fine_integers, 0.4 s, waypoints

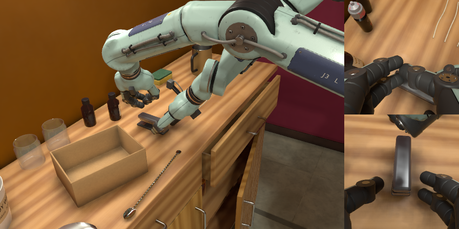R 760 132 37, 67 -2 -74, -3 -100 0, 55, tips 0 -40 176, 15 38 178, -15 38 178. L 846 123 96, 25 -50 -83, -89 -46 0, 0, tips 0 7 176, 15 -7 178, -15 -7 178. Camera 219 816 604, 51 -68 -52, -82 -57 -5
75991,13171,3666,29202,-430,11206,5547,0,-3967,17650,1517,3831,17826,-1517,3829,17824,84563,12320,9580,23431,-14249,7142,0,0,726,17594,1517,-665,17777,-1517,-665,17777

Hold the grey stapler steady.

75998,13179,3138,29204,-440,11223,5566,0,-3967,17674,1517,3843,17819,-1517,3840,17817,84749,12148,9287,23458,-14232,7180,0,0,691,17553,1517,-634,17743,-1517,-634,17743
